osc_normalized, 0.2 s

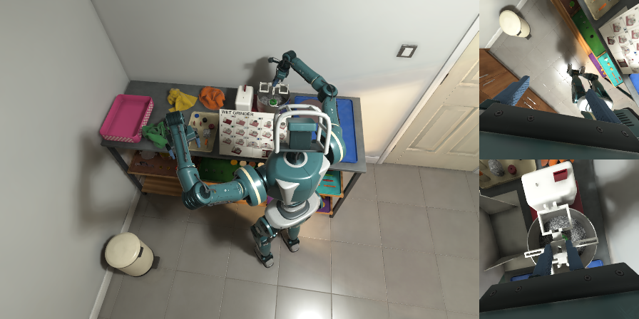R 642 -295 289, 20 26 -94, 79 -61 0, 26. L 295 393 518, 0 0 -100, 0 -100 0, 110. Base. Camera -458 485 1578, 48 -22 -85, -48 -88 -4

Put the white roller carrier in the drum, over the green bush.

[0.001, 0.000, -0.068, 0.000, 0.005, 0.008, 1.00, 0.000, 0.000, 0.000, 0.000, 0.000, 0.000, -1.00, 0.000, 0.000, 0.000]
